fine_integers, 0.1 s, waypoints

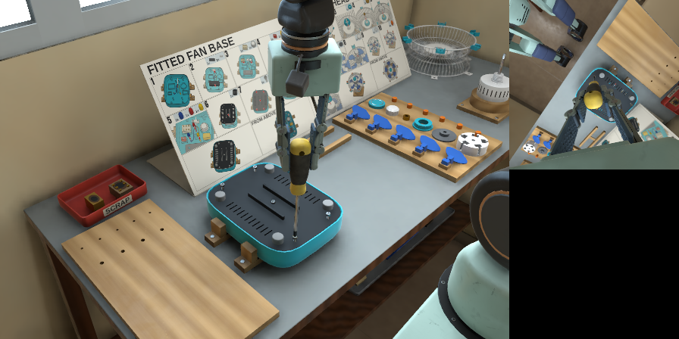R 379 -40 1024, 0 0 -100, 65 76 0, 31. Base. Camera -25 461 1469, 57 -57 -59, -71 -70 -1
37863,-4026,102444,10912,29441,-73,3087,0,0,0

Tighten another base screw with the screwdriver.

37470,-4003,102243,23039,21330,-59,2212,36,-35,0
